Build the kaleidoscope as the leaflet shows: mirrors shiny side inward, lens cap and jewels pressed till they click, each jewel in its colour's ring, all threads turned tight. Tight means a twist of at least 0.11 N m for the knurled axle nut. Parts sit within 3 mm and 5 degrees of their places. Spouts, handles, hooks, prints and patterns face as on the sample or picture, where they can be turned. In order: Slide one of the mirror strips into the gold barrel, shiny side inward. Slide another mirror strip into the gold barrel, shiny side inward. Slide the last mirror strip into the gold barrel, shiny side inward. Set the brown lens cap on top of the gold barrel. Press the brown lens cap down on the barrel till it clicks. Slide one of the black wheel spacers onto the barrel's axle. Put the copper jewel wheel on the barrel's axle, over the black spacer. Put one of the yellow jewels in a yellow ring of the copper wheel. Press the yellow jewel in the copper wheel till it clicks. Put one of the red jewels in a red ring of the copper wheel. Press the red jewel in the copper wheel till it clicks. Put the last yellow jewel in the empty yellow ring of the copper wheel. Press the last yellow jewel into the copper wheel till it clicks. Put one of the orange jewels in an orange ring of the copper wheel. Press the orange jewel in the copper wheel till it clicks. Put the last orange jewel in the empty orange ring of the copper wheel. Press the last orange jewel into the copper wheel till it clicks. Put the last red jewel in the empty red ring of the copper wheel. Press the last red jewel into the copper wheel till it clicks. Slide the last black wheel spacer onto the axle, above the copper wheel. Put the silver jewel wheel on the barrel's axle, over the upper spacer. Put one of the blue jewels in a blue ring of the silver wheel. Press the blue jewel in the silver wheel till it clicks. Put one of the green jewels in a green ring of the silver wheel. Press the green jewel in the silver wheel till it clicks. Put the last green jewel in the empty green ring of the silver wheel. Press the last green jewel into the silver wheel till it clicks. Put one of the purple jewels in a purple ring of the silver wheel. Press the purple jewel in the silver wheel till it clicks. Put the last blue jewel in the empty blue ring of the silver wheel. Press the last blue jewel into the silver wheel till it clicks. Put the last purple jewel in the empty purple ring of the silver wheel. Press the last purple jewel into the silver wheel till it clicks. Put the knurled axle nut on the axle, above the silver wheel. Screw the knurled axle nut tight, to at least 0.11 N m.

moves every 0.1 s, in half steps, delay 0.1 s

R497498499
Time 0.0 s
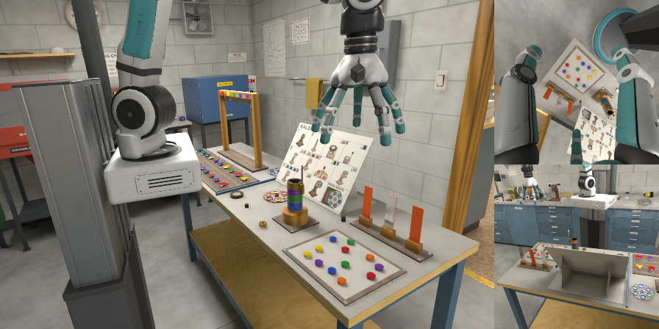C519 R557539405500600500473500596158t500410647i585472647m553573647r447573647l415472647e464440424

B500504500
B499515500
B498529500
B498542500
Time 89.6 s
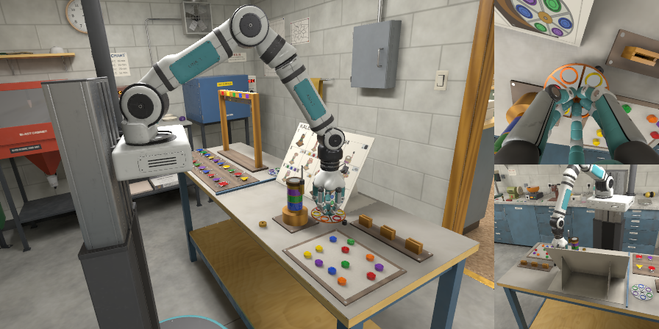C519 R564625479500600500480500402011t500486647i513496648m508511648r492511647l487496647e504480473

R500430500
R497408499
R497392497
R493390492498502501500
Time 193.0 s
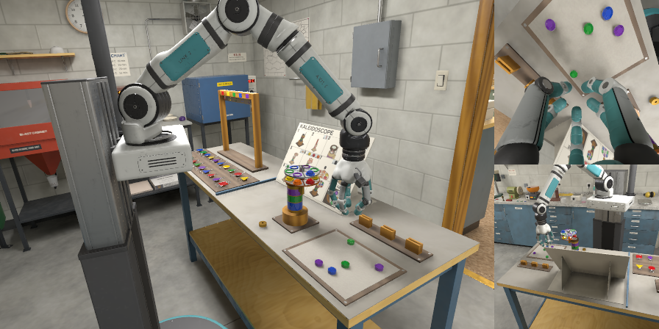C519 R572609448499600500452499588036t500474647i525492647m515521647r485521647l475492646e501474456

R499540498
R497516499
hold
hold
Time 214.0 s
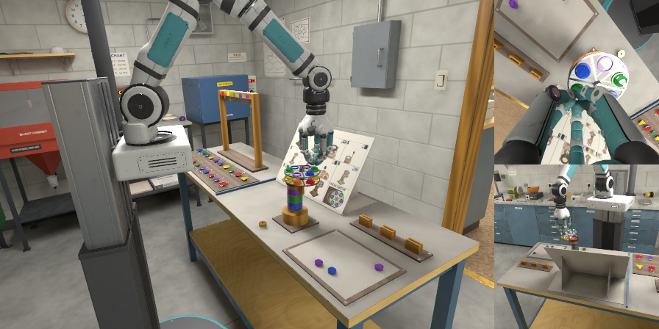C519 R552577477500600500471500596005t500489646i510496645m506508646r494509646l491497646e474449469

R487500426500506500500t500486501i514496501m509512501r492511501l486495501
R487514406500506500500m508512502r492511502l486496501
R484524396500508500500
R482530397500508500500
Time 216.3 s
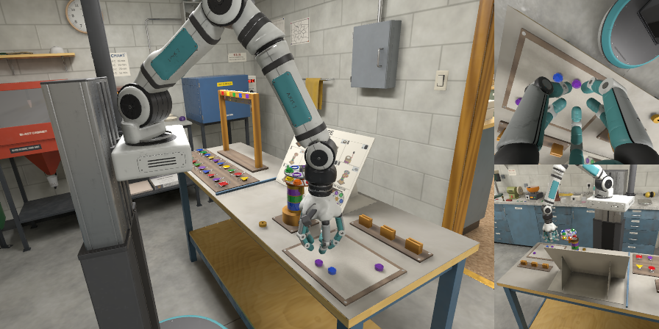C519 R544619424500600500492500600036t500474647i524492646m515521647r485521647l475492646e494470441

hold
hold
R498512501t500501500m499498499r501499499
R498528501t500504498i495502498m496494497r504495497l505501498
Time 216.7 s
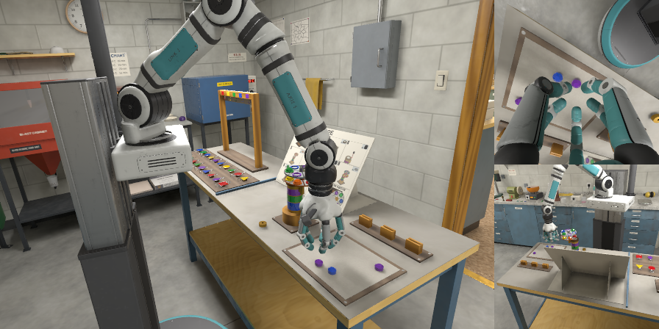C519 R544620424500600500492500600036t500474647i524492646m515521647r485521647l475492646e494470441

R501548502500502500500t500501500i499500500m500499500r501499500l501500500
R501558502t500501500i498500500m499499500r501499500l501500500
R499550503t500504499i495501498m497496498r503496498l504502498
R498532501t500500501i500500501m500500501r500500501l500500501
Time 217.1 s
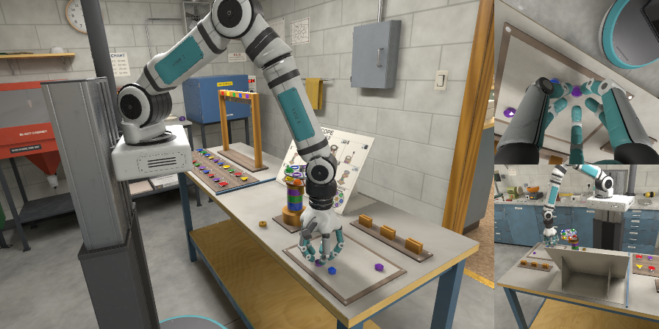C519 R544630424500600500492499600031t500476646i522492646m513519646r486519646l477492646e498477440

R498514501t500503501i498501501m499498501r502498501l502501501
R498502501499498498500t500503501i498501502m499499502r501499502l501500502
Rt500505500i496502500m498497500r503497500l504501500
Rt500506500i495502500m497496500r503496500l505502500
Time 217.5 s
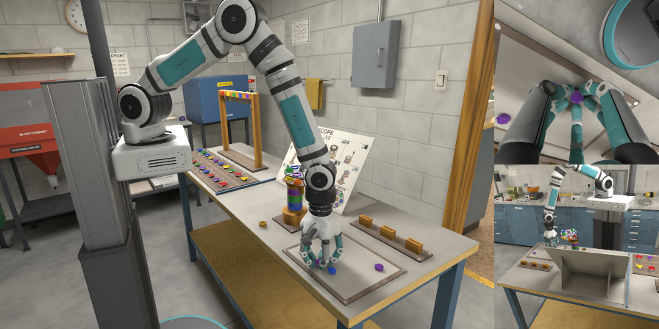C519 R544633424500600500492500600024t500480647i520493647m512516647r488517647l479493647e500480439

Rt500505500i495502500m497496500r503495500l505502500
Rt500501500i495502500m500499500r503495500l505502500
Ri500500499m500500499r500499499l505502500
Rt500504498i496501498m497496498r503496498l503501499
R497498499t500508496i491503495m494492496r505492495l507502496
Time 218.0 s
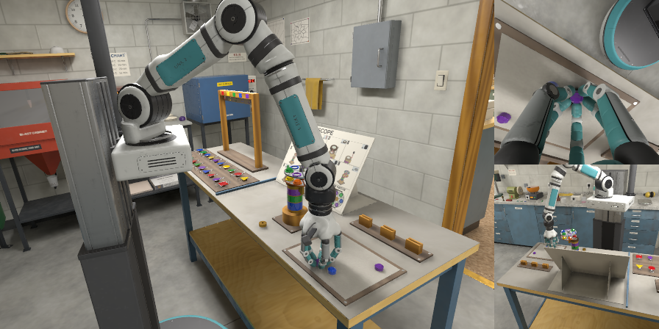C519 R544633424500600500492500600020t500482648i517495648m511515647r490514648l483495648e500480440

R497486499t500509496i488504495m493490495r507491495l508502495
R498472501
R499454509i490503495r507491494
R500440519l508503495
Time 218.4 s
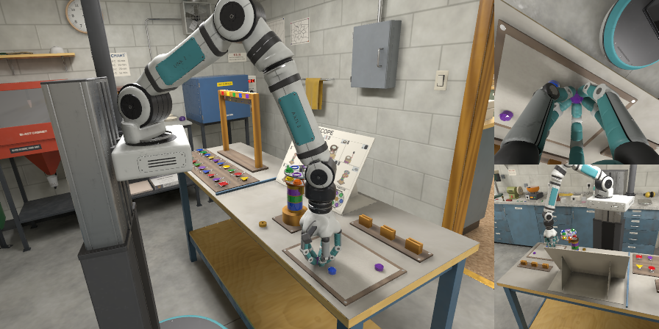C519 R544631424500600500492500600017t500484647i516495647m510514647r490514647l484495647e499478440

R501424529i489503494
R500412540
R501406542t500509496i489504494m493490494r507490494l509503495
R501406544t500510495i487505492m492489493r508489493l511503494
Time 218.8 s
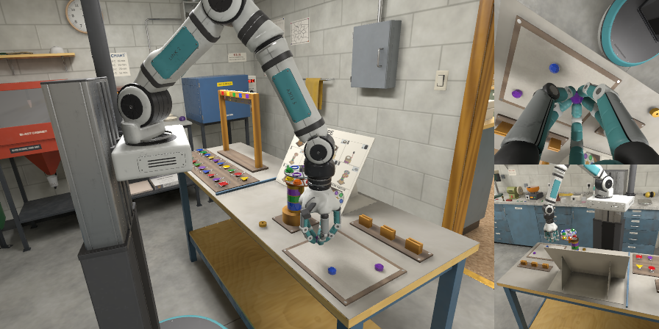C519 R545615430500600500492500600017t500484647i516495647m510514647r490514647l484495646e492466446

R501408544i486505492l512503494
R501408544m492488492r508488492
R501412550i487505492
R503416556
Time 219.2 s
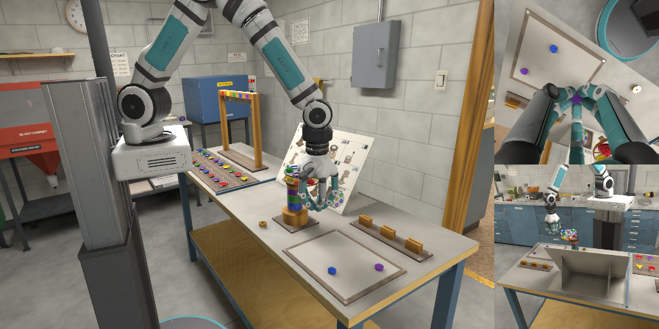C519 R545595440501600500492500600017t500484647i516495647m510514647r490514647l484495646e481454453

R504426566
R503434575
R503446583
R503458589
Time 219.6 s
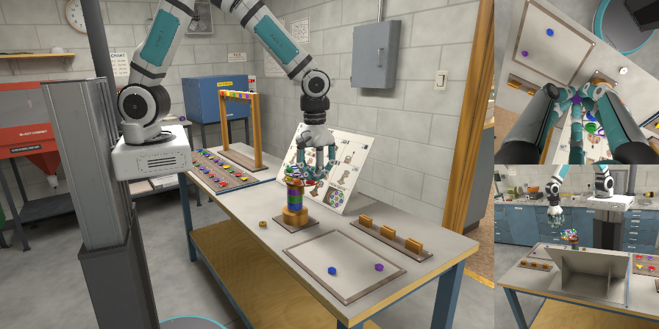C519 R546579454500600500492500600017t500484647i516495647m510513647r490513647l484495646e471448461

R505472595
R506482597
R504490593
R504496585
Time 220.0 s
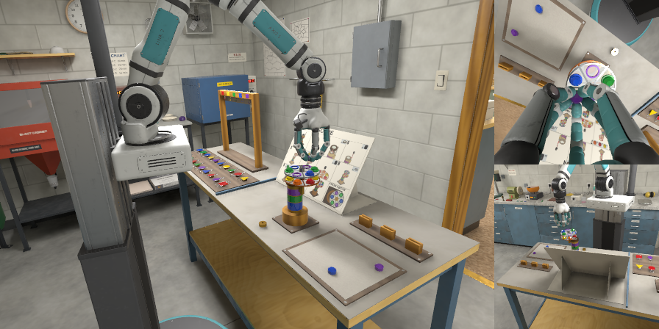C519 R548573474500600500492500600017t500484647i516495647m510513647r490513647l484495646e468446468

R503498562
R501498537
R499498515
hold
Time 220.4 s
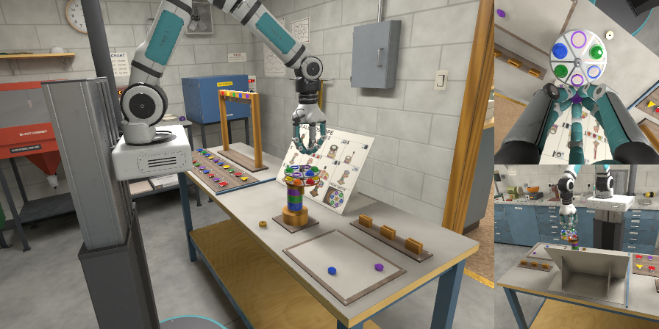C519 R549572489500600500492500600017t500484647i516495647m510513647r490513647l484495646e469447473

hold
hold
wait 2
R499500496
R498500494
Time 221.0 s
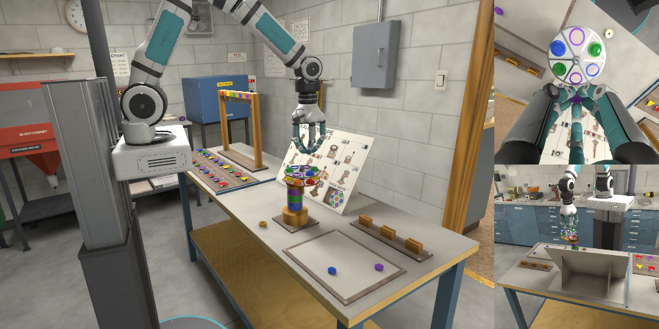C519 R548572489500600500492500600017t500484647i516495647m510513647r490513647l484495646e469447473

hold
hold
hold
R496508493500502500500
R494522487500504500500
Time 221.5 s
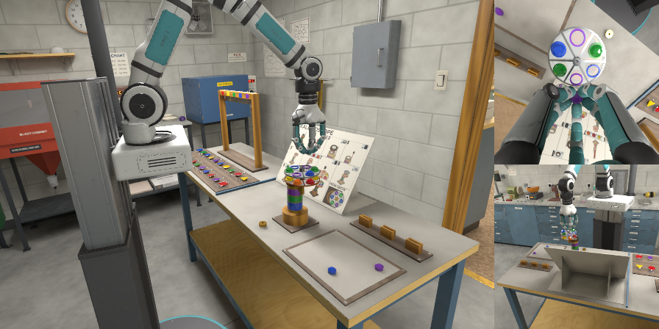C519 R548572489500600500492500600017t500484647i516495647m510513647r490513647l484495646e469447473

R491538486500504500500
R491546486500504500500t500508496i490504495m494492495r507492495l509502495
R495538491t500503499i497501499m498497499r502497499l503501499
R499526496t500499500i501500500m501500500r499500500l499500500
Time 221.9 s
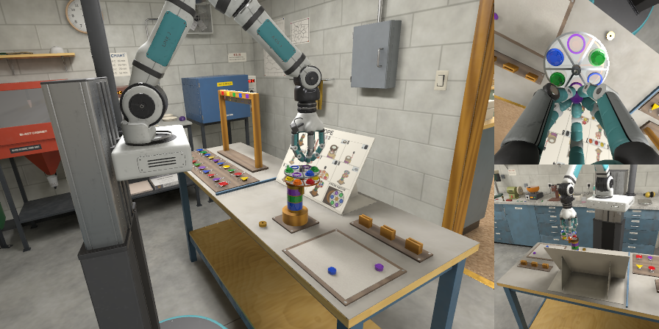C519 R547580487500600500494500600017t500484647i516495647m510514647r490513647l484495646e473449473

R497512499r499500500
R497502499t500499499i500500499m500500499r500500499
Ri501500499m500501499r500501499l499500499
Rt500497499i503499499m502503499r498502499l497499499
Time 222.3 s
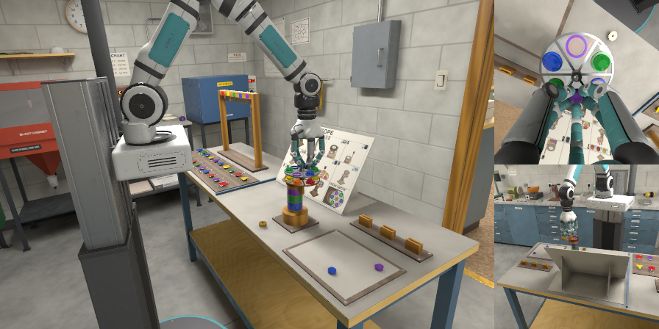C519 R547584486500600500495500600020t500482647i517494647m511515647r489515648l483495647e475450473

Rt500496500i504499500m502503500r498503500l496499500
Ri502499500l497499500
Rt500499500m501500500r499501500l500500501
hold
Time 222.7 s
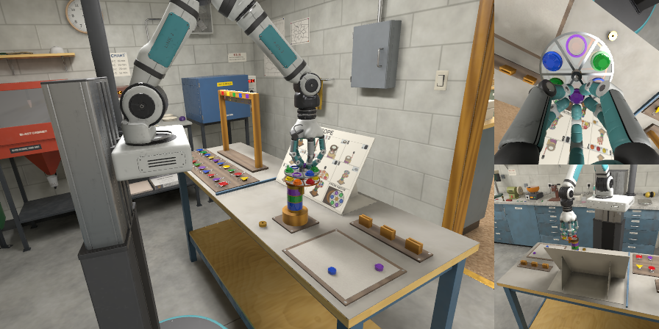C519 R547584486500600500495500600027t500478647i520493647m513517647r487517647l480494646e475450473

R499490498t500501500m500499500l501500500
R499484498t500502500i498501500m499499500r502498500l502500500
R497480497t500505500i495502500m497496500r503496500l505501500
R497480497t500506500m497496500r503496500
R499486498t500506500i495502500m496496500r503495500l505502500
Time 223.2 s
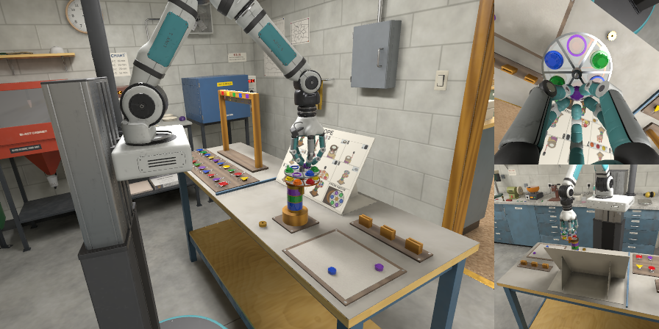C519 R547581486500600500495500600023t500481647i519494647m512516647r489516647l482494647e473449473

Rt500506500i494502500m496496500r504495500l506502500
Rt500503498i495502497m497496497r503496497l505502497
R497502499t500512493i483505490m490486490r511486490l517506490
R497506499t500501499i499500499m500499499r501499499l502501499
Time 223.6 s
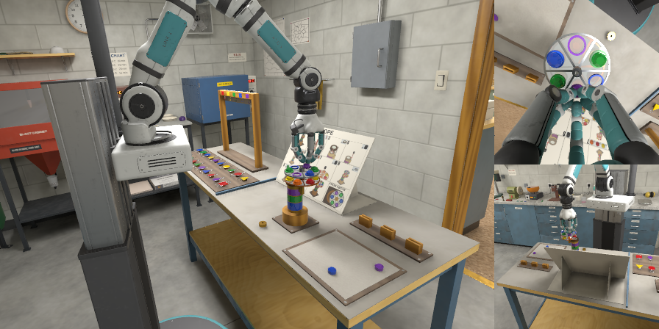C519 R547580486500600500495500600010t500488647i513496647m508511647r492510647l488496647e473449473

R497512499t500502500i497501499m499498499r502497499l503501499
R499514496m499498500
R499516496
R497516499
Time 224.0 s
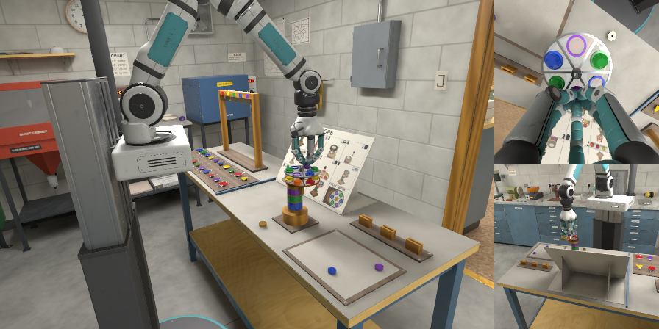C519 R547582486500600500495500600007t500489646i511497645m507510645r494509646l489497646e474449473

R497522499t500504498i493502497m496495497r504494497l507502497
R497528499
R497532499l507502496
R497534499
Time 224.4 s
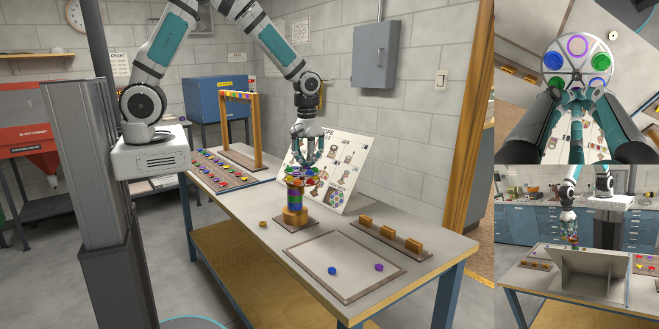C519 R547583486501600500495500600006t500489646i511496645m507509646r493509646l489496646e475450473

hold
hold
R497518499
R497498499
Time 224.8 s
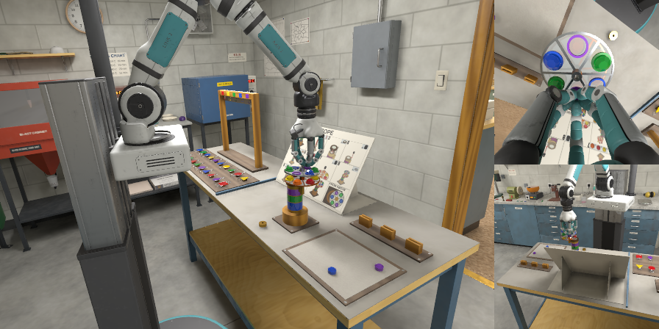C519 R547583486501600500495500600006t500489646i511496645m506509645r493509646l489496646e475450473

R497470497r505495496
R497444490500502500500i494502497r504495496
R499444469500504500500t500499499i499500498m500500498r501500498l501501498
R499466446500504500500t500491500i508497500m505507500r495507500l492498500
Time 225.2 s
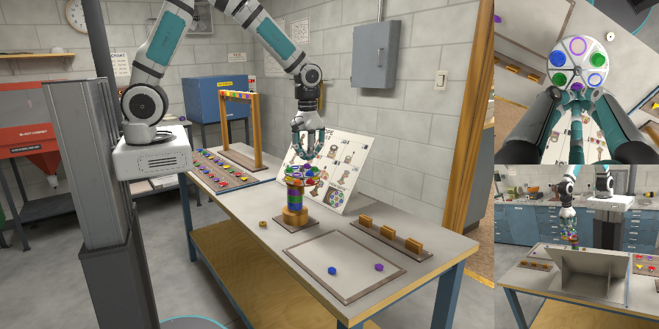C519 R547575485500600500496500600005t500489646i510497646m506509645r494508645l490496646e471448472

R503488417500506500500t500486501i514496501m508512501r492512501l486496501
R505500398500506500500t500487501m508511502r492511502
R504508387500508500500i509497501
R502516388500508500500
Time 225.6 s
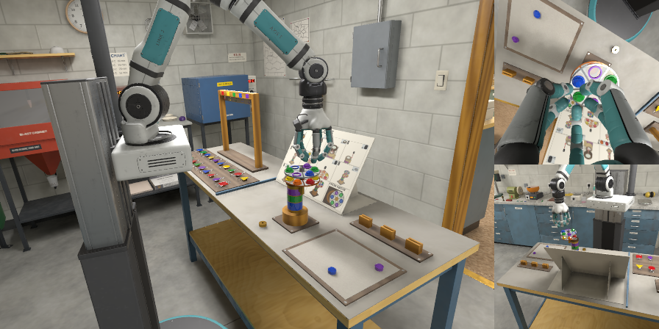C519 R548573467500600500500500600031t500476647i522493646m514519646r486519646l478493646e469446466

R503528392500508500500
R503542398498506501500
R504556406497506499500
R502566413499508498500
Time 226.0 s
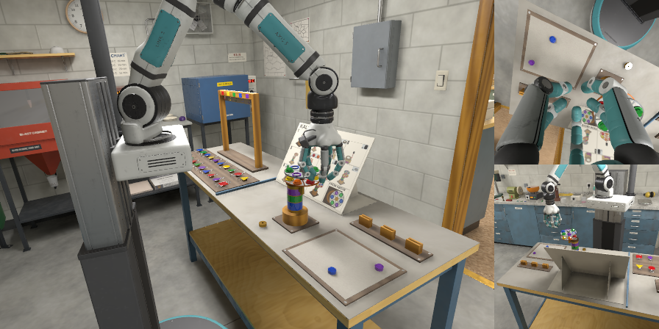C519 R550583442500600500506500600036t500474647i525492646m515521647r485521647l476492646e476451456

R500574422500508500500
R500582429498508501500
R502588434497506499500
R501588439499506498500
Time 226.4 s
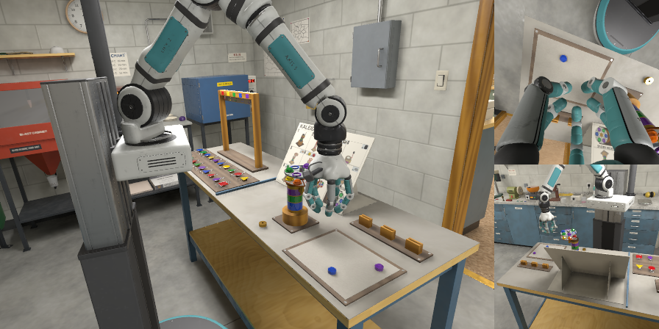C519 R550598427499600500511500599036t500474647i525492646m515521647r485521647l476492646e484458448

R501584445499506498500
R499576452497506499500
R499558471
R499540490
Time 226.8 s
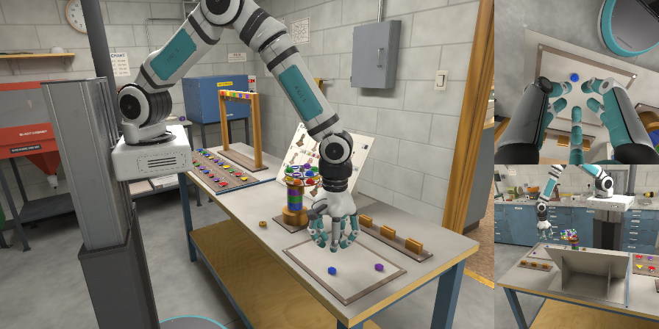C519 R551616416500600500515500599036t500474647i525492646m515521647r485521647l476492647e493470439

R497518499
R496504501
hold
hold
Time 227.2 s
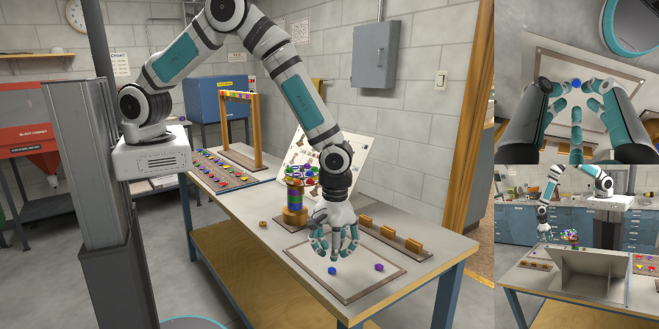C519 R551620416500600500515500599036t500474647i525492646m515521647r485521647l476492646e495474438

hold
hold
R499498503
hold
R499498503
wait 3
R497512499500502500500m499499500r501499500l501500500
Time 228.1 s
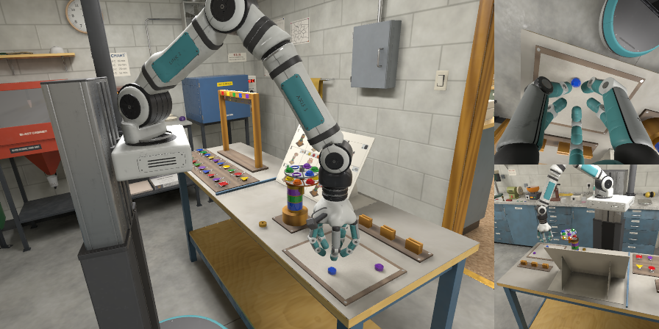C519 R551619416500600500515500599036t500474647i525492646m515521647r485521647l476492647e496474438

R499528498t500504498i495502498m496495497r504495497l505502497
R499548498500502500500t500501500i499500500m499499500r501499500l501500500
R499558498t500501499i499501499m499498499r501498499l502500499
R498550501t500503499i496502498m497496498r503496498l505501498
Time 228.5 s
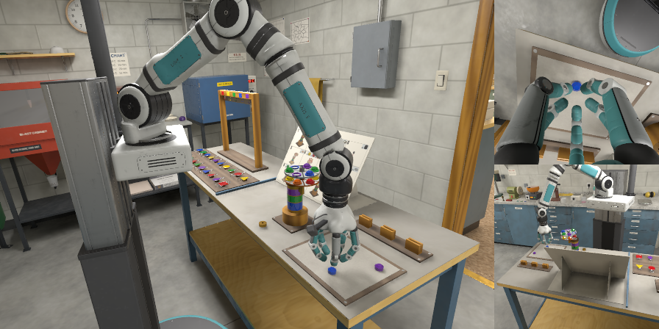C519 R551627416500600500517500599030t500476646i523492646m513519646r487518646l478493645e500481436

R498532501t500500501i501500501m500500501r500500501l499500501
R498514501t500502501i498500501m499498501r501498501l501501501
R498502501500498500500t500502501i499500502r501499501l501500502
Rt500504501i497501501m498497501r503497501l503501501
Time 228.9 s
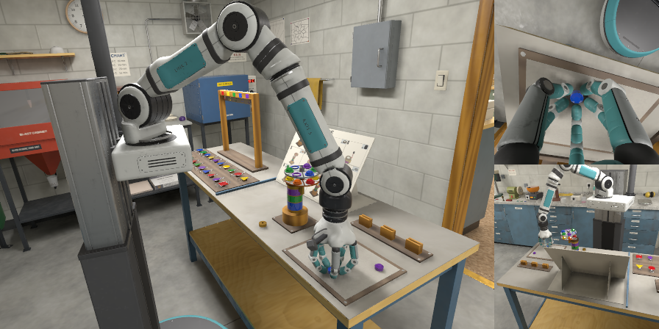C519 R551634416500600500517500599028t500477646i522493646m513518646r488517646l479493646e501484436

Rt500504500i496501500m497496500r503496500l504501500
Rt500505500i495502500m497496500r503496500l505502500
Rt500506500i495502500m497496500r503495500l505502500
Rt500501500i499500500m500499500r500499500l505502500
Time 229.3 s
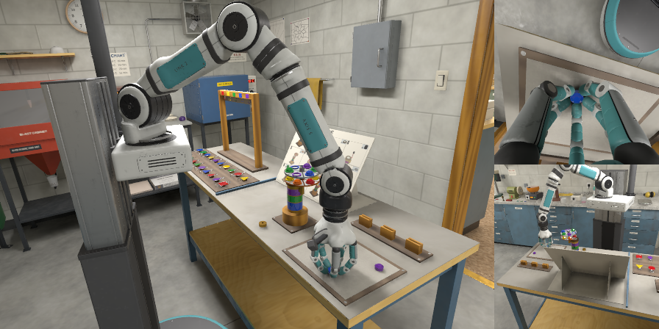C519 R551633416499600500516500599020t500481647i519494647m510514647r490514647l483494647e501484436

Rt500503498i497501498m498497498r502497498l503501498
R498498501t500506496i492503495m495493495r505493495l507502496
R498486501t500509495i488504493m492489493r507490493l510503493
R496472501t500507497i490503496m494492495r506492495l508502496
